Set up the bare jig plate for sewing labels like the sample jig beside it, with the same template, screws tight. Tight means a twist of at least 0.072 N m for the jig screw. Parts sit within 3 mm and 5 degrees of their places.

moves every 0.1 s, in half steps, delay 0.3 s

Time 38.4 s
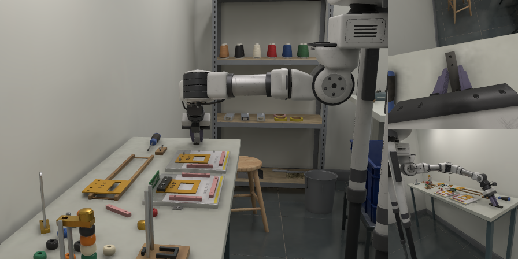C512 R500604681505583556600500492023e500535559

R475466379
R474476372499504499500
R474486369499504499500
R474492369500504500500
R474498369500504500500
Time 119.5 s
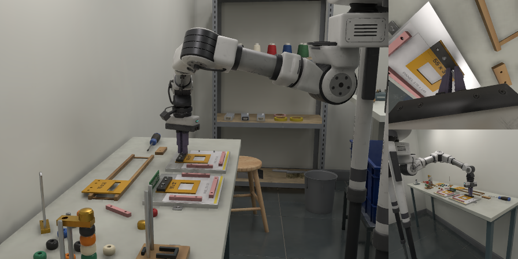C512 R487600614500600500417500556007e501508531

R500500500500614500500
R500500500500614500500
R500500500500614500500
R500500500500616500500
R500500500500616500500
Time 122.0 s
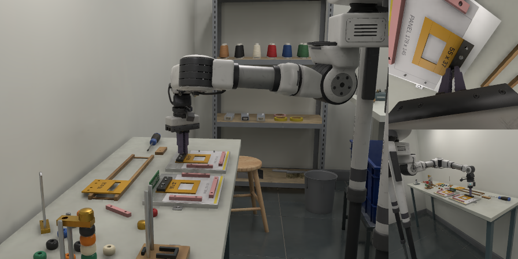C512 R487600614500600500411500455007e499523526

hold
R500500500500500500510
R500500500500500500505
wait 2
R500500500500492500500
R500500500500454500500
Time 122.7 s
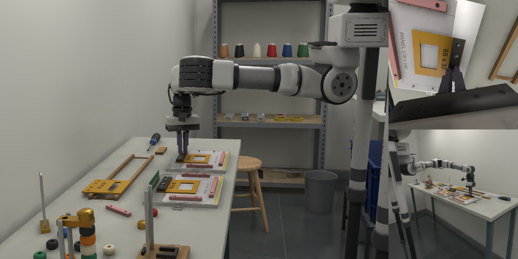C512 R487600614500600500403500474007e499524526

R500500500500412500500
R500500500500390500500
R500500500500386500500
R500500500500384500500
R500500500500384500500
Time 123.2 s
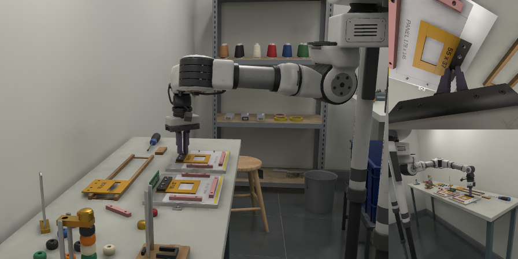C512 R487600614500600500417500445012e499523526

R500500500501386499500
R500500500501386499500e500500500
R500500500500386500500
R500500500500386500500
R500500500500386500500
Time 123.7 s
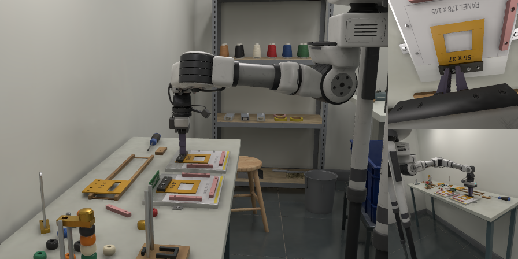C512 R487600615500600500506500400012e499521527

R500500500500386500500
R500500500500386500500
R500500500501386501500
R500500500501386501500
R500500500501384499500
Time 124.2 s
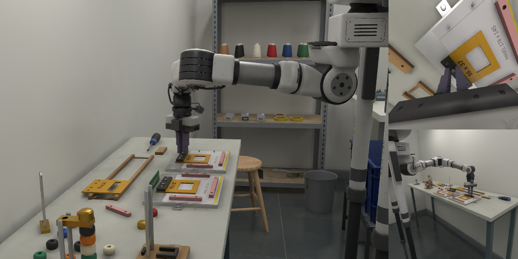C512 R487600615500600500589500455012e499520527

R500500500501384499500
R500500500500386500500
R500500500500386500500
R500500500500386500500
R500500500500386500500
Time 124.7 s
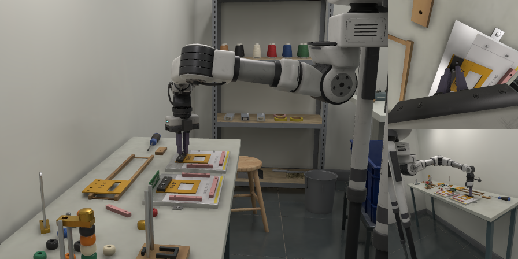C512 R487600614500600500583500555012e499517528

R500500500500386500500
R500500500500386500500
R500500500500386500500
R500498500500386500500
R500500500500386500500
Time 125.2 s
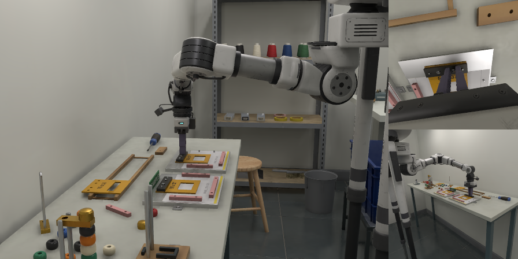C512 R487600614500600500495500600012e500513529

R500500500501386499500e503488503
R500500500500392500500
R500500500500432500500
R501500501500474500500
hold
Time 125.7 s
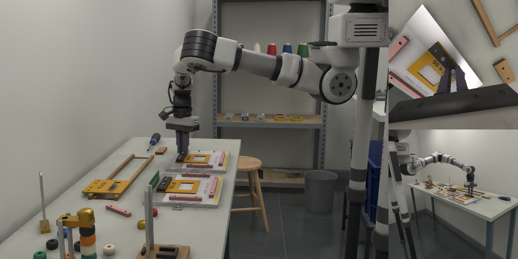C512 R487600615500600500411500546012e501509531

hold
R500500500500500500487
hold
hold
hold
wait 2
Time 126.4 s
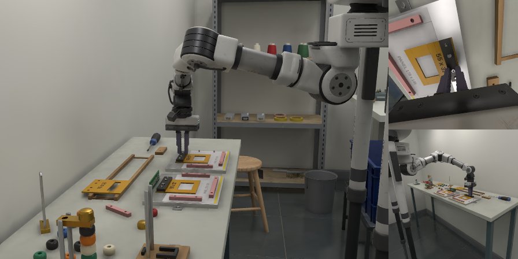C512 R487600615500600500401500516012e501507531

R500500500500508500500
R500500500500548500500
R500500500500588500500
R500500500500610500500
R500500500500614500500
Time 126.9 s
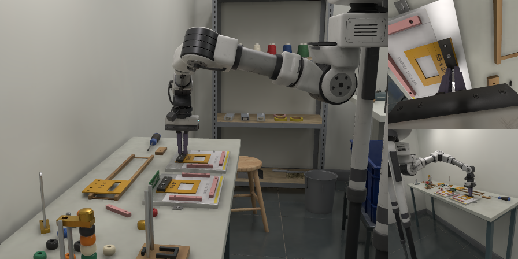C512 R487600615500600500403500522008e501507531

R500500500500614500500
R500500500500614500500
R500500500500614500500
R500500500500614500500
R500500500500614500500
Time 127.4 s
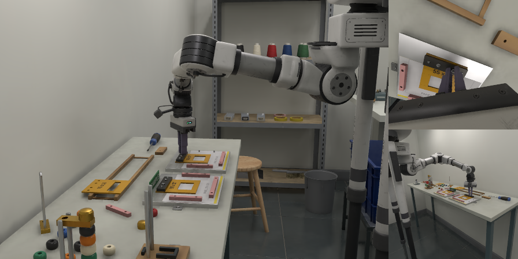C512 R487600615500600500466500594008e500512530

R500500500500614500500
R500500500500614500500
R500500500500616500500
R500500500500616500500
R500500500500614500500
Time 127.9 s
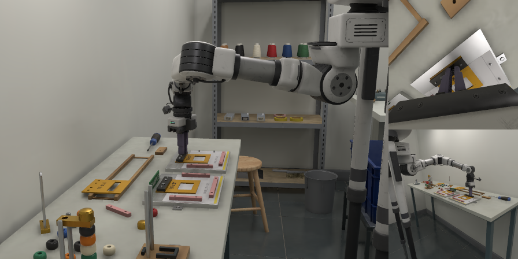C512 R487600614500600500564500577008e499516528

R500500500500614500500
R500500500500614500500
R500500500500614500500
R500500500500614500500
R500500500500614500500
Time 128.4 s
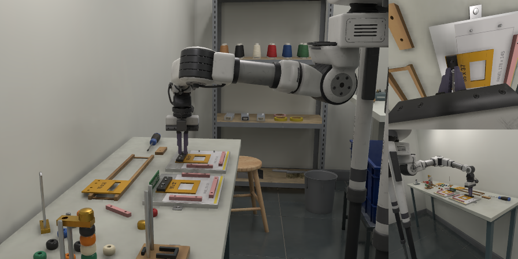C512 R487600614500600500599500483008e499519527

R500500500500614500500
R500500500500614500500
R500500500499614501500
R500500500499614501500
R500500500500616500500
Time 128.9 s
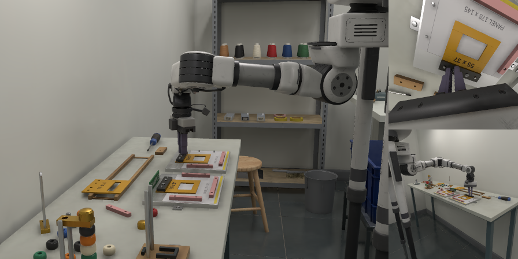C512 R487600614500600500535500406008e499521526

R500500500500616500500
R500500500500614500500
R500500500499614501500
R500500500499606501500
R500500500500568500500
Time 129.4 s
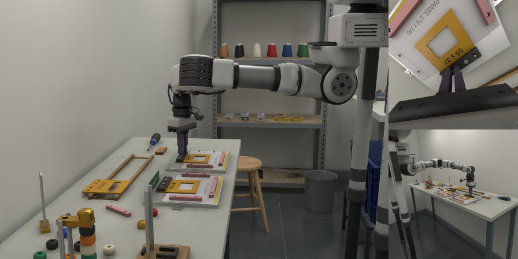C512 R487600615500600500436500423008e499523526

R500500500500526500500
hold
hold
R500500500500500500510
R500500500500500500505
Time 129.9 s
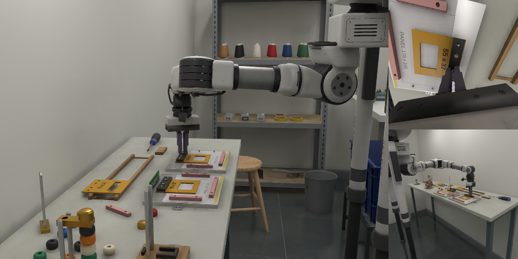C512 R487600615500600500404500474008e499524526

hold
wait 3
R500500500500476500500
R500500500500430500500
R500500500500398500500
R500500500500388500500
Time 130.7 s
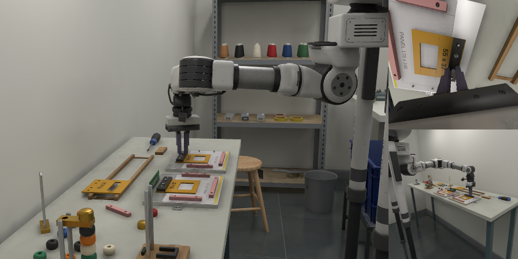C512 R487600615500600500404500474013e499524526

R500500500500386500500
R500500500501386499500
R500500500501386499500
R499500499500384500500e500502500
R500500500500384500500
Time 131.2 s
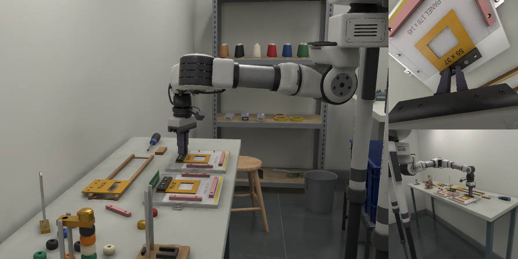C512 R487600615500600500455500410013e499522526

R500500500500386500500
R500500500500386500500
R501500499500386500500
R500500500501386499500
R500500500503386500500
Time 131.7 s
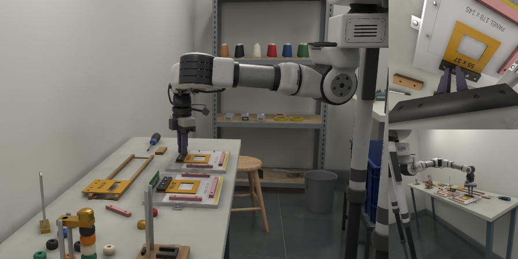C512 R486600615500600500555500417013e499522527

R500500500500386500500
R500500500500386500500
R500500500500386500500
R500500500500386500500
R500498500500384500500
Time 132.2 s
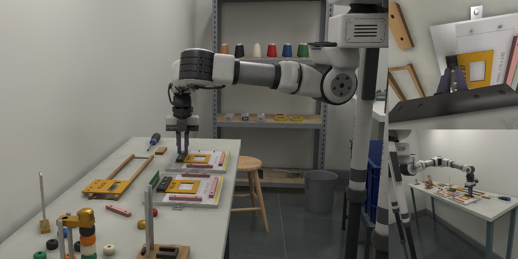C512 R487600614500600500600500505013e499519527

R500500500500384500500
R500500500500386500500
R500500500500386500500
R501500501501386501500
R501500501500386500500
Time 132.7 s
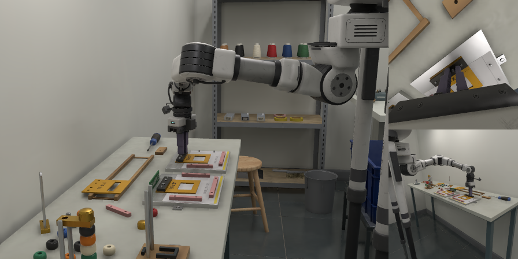C512 R487600614500600500545500589013e499516528

R500500500501386499500
R499500499501386499500
R499500499500386500500
R500500500500386500500
R500500500500410500500
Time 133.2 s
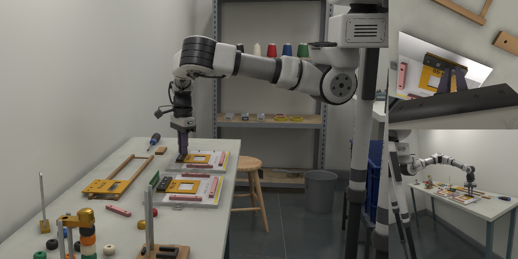C512 R487600615500600500446500584013e500512529

R500500500500454500500
hold
hold
R501500501500500500487
hold
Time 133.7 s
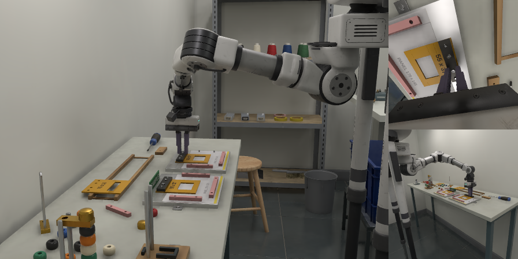C512 R487600614500600500401500517013e501508531

R500500500
hold
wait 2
R500500500500508500500
R500500500500548500500
R500500500500590500500
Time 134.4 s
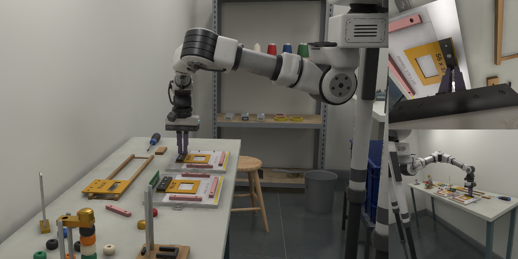C512 R487600615500600500401500516008e501508531

R500500500500610500500
R500500500500612500500
R500500500500614500500
R500500500499614501500
R500500500499614501500
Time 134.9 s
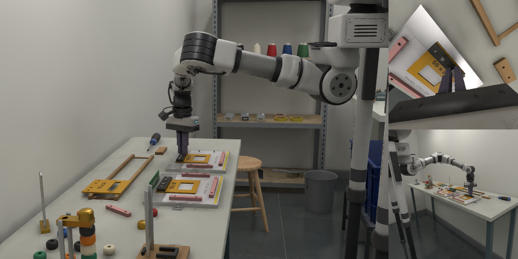C512 R487600615500600500424500565008e500511530

R500500500500614500500
R500500500500614500500
R500500500500614500500
R500500500500616500500
R500500500500616500500
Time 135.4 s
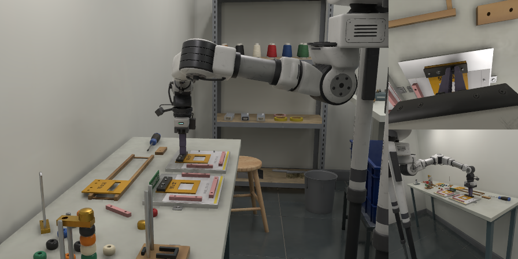C512 R487600614500600500517500599008e500515529

R500500500500614500500
R500500500500614500500
R500500500500614500500
R500500500500614500500
R500500500500614500500
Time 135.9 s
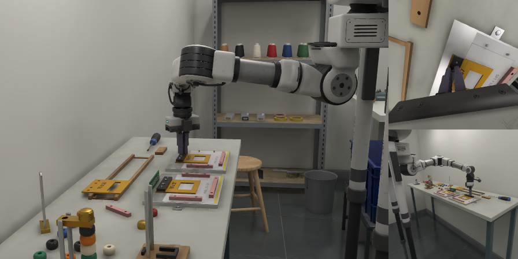C512 R487600614500600500594500534008e499518527

R500500500500614500500
R500500500499614501500
R500500500499614501500
R500500500500616500500
R500500500500616500500
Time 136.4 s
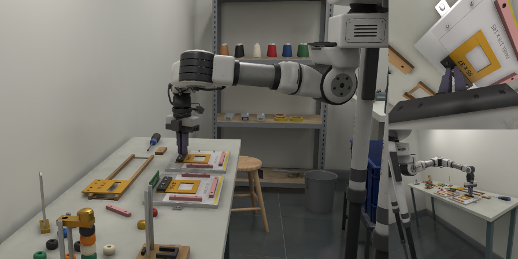C512 R487600614500600500577500436008e499521526

R500500500500614500500
R500500500499614501500
R500500500499614501500
R500500500499614501500
R501500499500614500500
